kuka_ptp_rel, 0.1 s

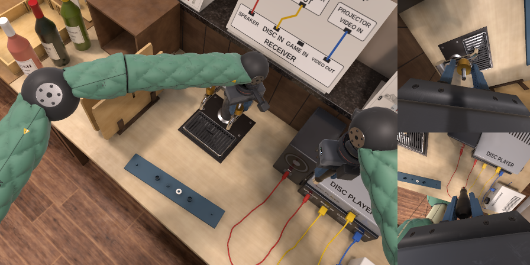R joints -35 106 63 107 111 -111 -156, 603 -536 392, 0 0 -100, 17 -99 0, 26. L joints 115 -10 -115 59 -53 80 93, 838 -308 198, 0 0 -100, -55 84 0, 38. Torso joints 572. Base. Camera 269 -274 1073, 45 7 -89, 27 -96 6

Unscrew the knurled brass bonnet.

R: GRIP(0.4)
L: PTP_REL {A1 -0.86, A2 0.12, A3 1.40, A4 -0.41, A5 -1.56, A6 1.19, A7 -11.18}
